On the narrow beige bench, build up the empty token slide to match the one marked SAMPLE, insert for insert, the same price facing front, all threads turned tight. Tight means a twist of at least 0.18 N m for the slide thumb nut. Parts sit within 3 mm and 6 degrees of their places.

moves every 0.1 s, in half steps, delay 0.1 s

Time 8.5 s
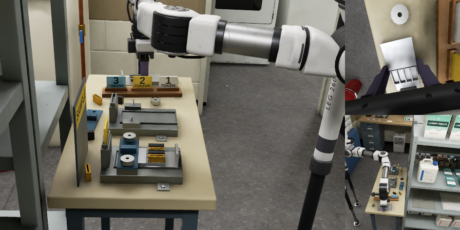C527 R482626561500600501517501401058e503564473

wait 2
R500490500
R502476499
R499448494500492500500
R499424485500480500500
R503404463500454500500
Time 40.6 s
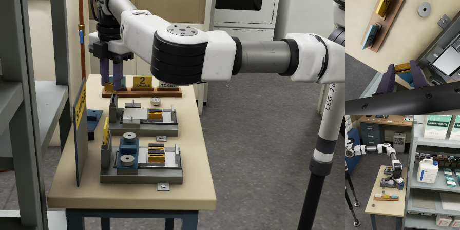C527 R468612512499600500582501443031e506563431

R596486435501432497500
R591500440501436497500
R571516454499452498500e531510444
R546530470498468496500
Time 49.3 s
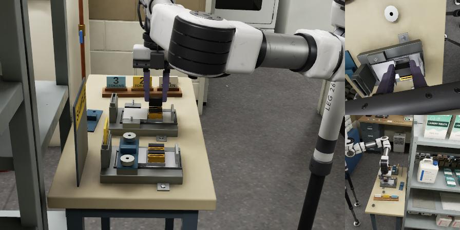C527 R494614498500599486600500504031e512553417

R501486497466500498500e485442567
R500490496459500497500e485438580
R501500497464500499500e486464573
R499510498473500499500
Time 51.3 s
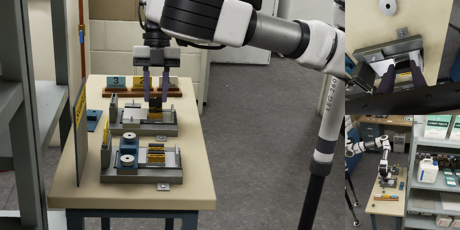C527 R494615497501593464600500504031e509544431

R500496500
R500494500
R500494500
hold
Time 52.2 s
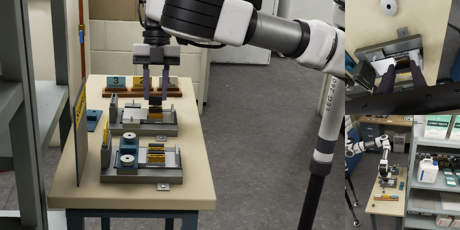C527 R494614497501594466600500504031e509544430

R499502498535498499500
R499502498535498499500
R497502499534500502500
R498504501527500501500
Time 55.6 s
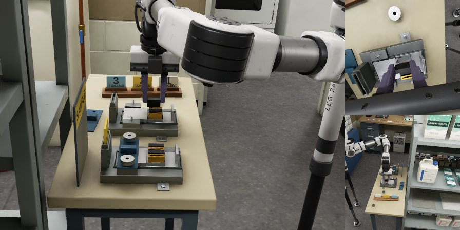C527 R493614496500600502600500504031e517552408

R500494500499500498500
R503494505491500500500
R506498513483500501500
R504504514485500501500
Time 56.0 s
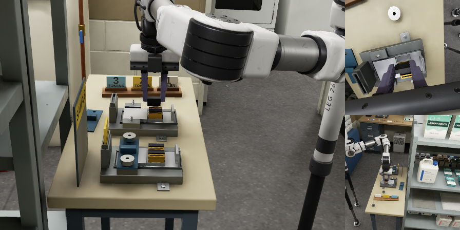C527 R493613496501600499600499504031e517551410

R503508507489500501500
R501512502
R500514500
hold
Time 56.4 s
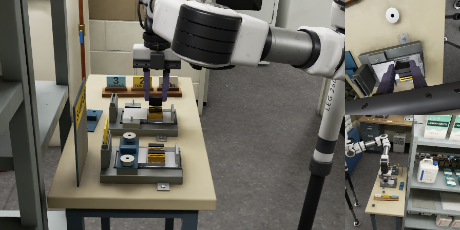C527 R494615498500600490600501505031e514549416

hold
hold
R501502502
R501504502502502499500
R502508499
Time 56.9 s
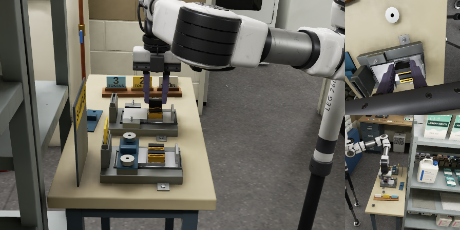C527 R494616498500600491600501505031e514549416

R501508497
R500510500
R500510500
R500510500
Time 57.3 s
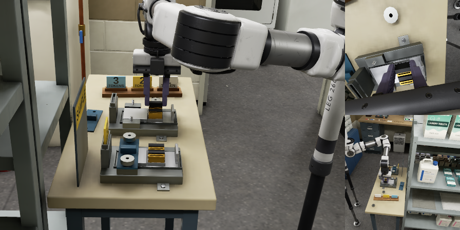C527 R494618498500600492600500504031e513551416

R500500500
hold
hold
hold
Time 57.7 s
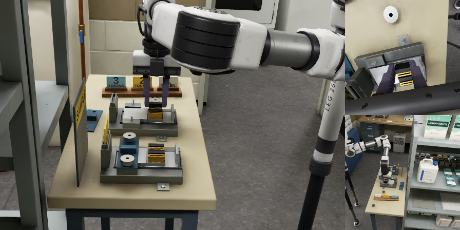C527 R494618498500600491600500504031e514551416

hold
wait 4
R499502498
R499506498
R500508500
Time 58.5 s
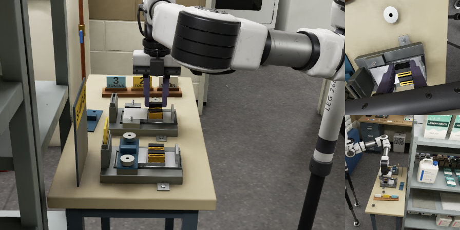C527 R494618498500600491600500504031e514551416

R500506500
R500506500
hold
hold
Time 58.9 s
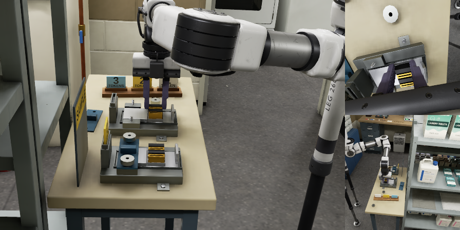C527 R494619498500600491600500504031e513551415

R500502500
hold
hold
R500502500500500500510
R500502500500500500508
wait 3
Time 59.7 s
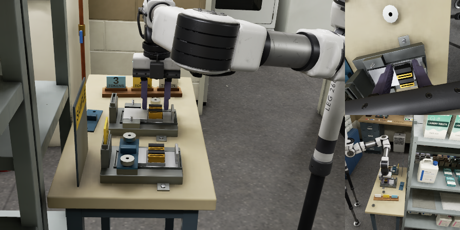C527 R494620498500600491600500504041e513551416

hold
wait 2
R500484500
R498466501500502500500
R481452498500520500500
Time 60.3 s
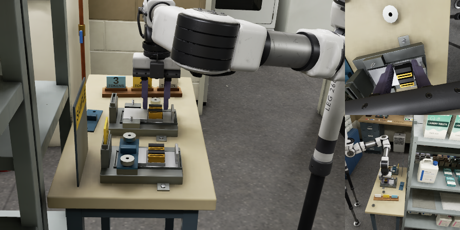C527 R494618498500600491600500504039e514551415

R461444496503544501500
R440450495504570500500
R426460493504590498487
R420474493504598498500
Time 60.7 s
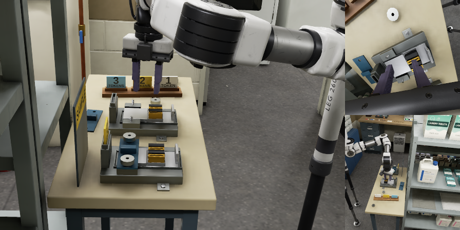C527 R486607497498600494596500473039e514548415

R417486493504600498500
R419500492503602496500
R421514493501600497500
R428538492501592497500
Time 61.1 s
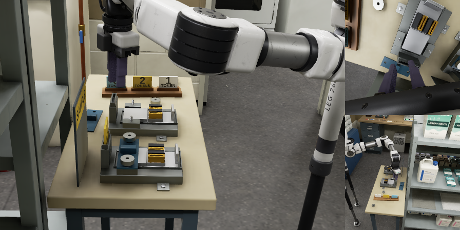C527 R469604496498600498552500415026e512553417

R438558494501578497500
R458564495499552498500
R481558498500526500500
R496542500501510502500
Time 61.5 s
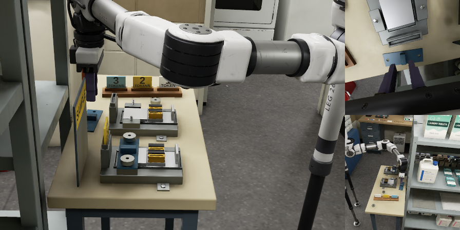C527 R456614494500600500499500400026e509560422

R500526500
R500512500
hold
R500500500
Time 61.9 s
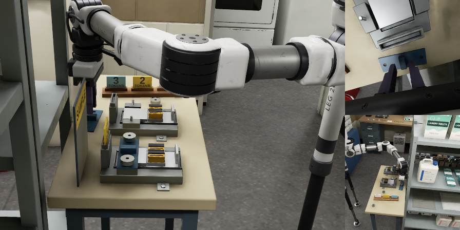C527 R455620494500600500494500400026e509564422

hold
R500502500
R500514500
R498524501499500498500
R498526501
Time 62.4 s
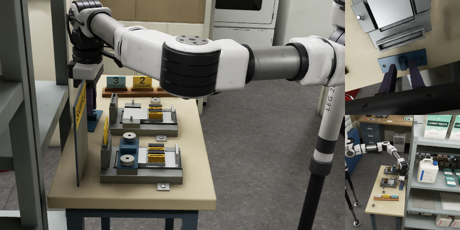C527 R455622494500600500495500400026e509564422

R500522500
R502514499
R500504500
hold
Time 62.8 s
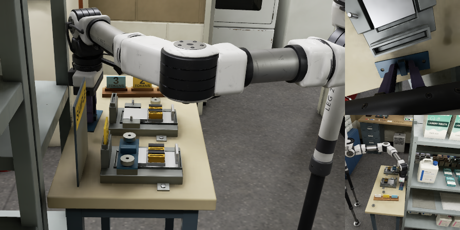C527 R455626494500600500495500400026e508566422

R500498500500500500474
R500500500
hold
hold
hold
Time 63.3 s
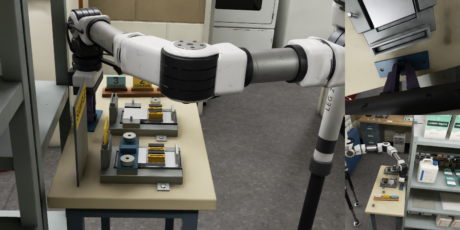C527 R455626494500600500495500400014e508566422

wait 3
R500490500
R500476500
R502452499
R505430497
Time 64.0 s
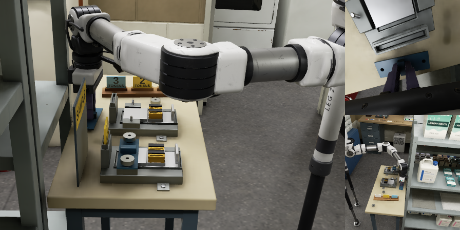C527 R455624494500600500495500400013e508565422

R514406498500498500500
R525392497500496500500e509452491
R542392496500496500500
R559404494500494500500
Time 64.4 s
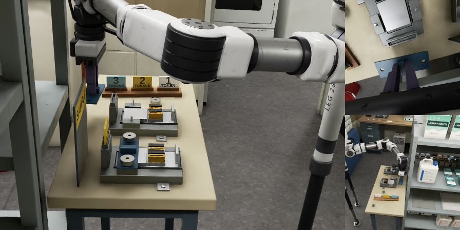C527 R458605494500600500496500400013e510556421

R574438492500492500500
R583480492500492500500
R572538493499492498500
R550580494499494498500
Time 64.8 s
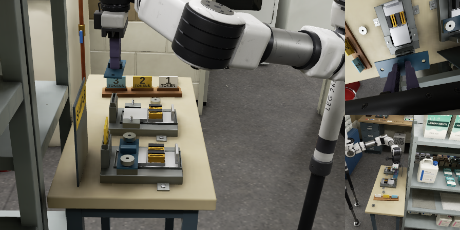C527 R473592492499600500501500400013e515549414

R527590496
R513574500
R504550500
R502532499
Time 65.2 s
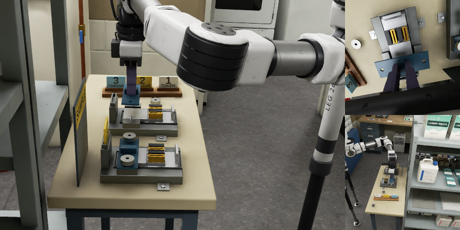C527 R480608491500600499504499400013e516556409

R500516500
hold
hold
hold
R502502499
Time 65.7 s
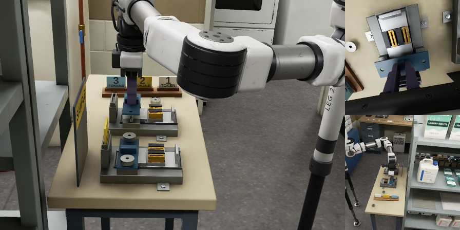C527 R480613491500600499504499400013e516558409

R501506497502500499500
R501508497504500498500
R500508500
R501508502
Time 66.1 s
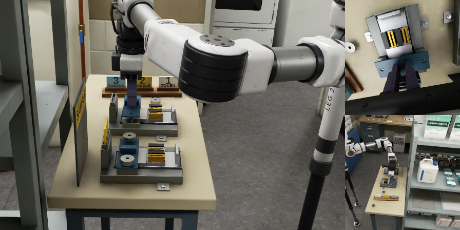C527 R480614491500600501504501400013e516560408

R500510500
R500510500
R500510500
R500510500
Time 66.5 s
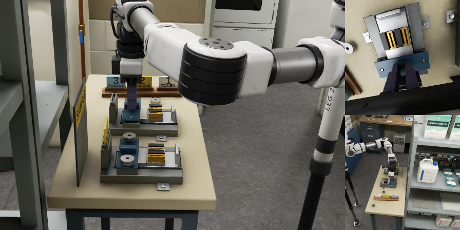C527 R480616491500600501504501400013e516561408

R500508500
R500506500
hold
hold
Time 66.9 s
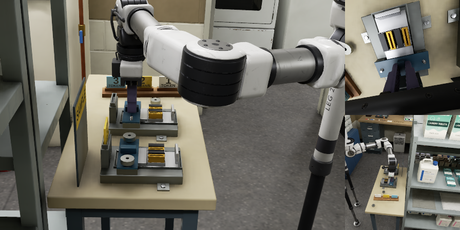C527 R480618491500600500504500400013e516561408

R500504500502500499512
hold
hold
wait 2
R500498500500500500500
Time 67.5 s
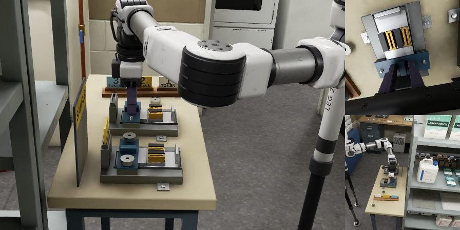C527 R480618491501600501504500400025e516562408

hold
hold
hold
R500486500
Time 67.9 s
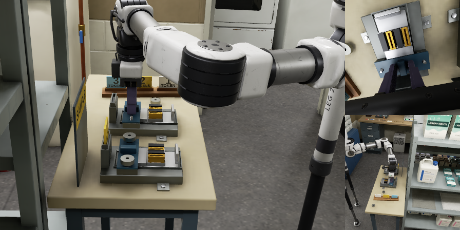C527 R480618491501600500504500400025e516562408

R501470502500496500513
R505468511500476500500
R511476524500452500500
R515486537500428500500
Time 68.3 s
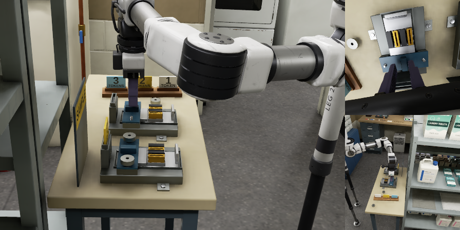C527 R481613493500600501516501401029e516559409

R519494544499410498500
R522500547499402498500
R522504547499400498500
R520506548500400500500
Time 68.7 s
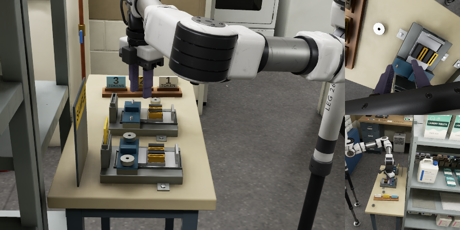C527 R485612502500600500574500433038e513555415

R520508548500400500500
R522510547499400498500e485494538
R522514547499400498500
R519518546500402500500
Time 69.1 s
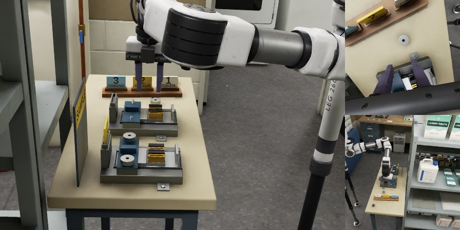C527 R490614513500600500600500501038e510552424

R519520544500408500500
R516522534500428500500
R511524524500450500500
R505524511500474500500
